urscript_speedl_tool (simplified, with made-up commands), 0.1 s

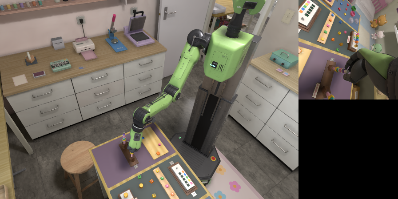R -50 978 625, -35 89 28, 4 32 -95, 15, tips 15 32 124, 24 63 125, 6 60 125, -10 40 66. Base. Camera 1925, 3 70 71, 100 -5 0

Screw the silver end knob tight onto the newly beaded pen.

speedl(in_tool([-0.008, -0.002, -0.005, 0.00, 0.49, 0.71]), a=5)
rq_move(224)
set_thumb([-0.001, 0.033, 0.000])
set_index([0.000, -0.026, 0.002])
set_middle([0.000, 0.017, 0.004])
set_ring([0.000, 0.000, 0.000])
set_base([0.000, 0.000, 0.00])
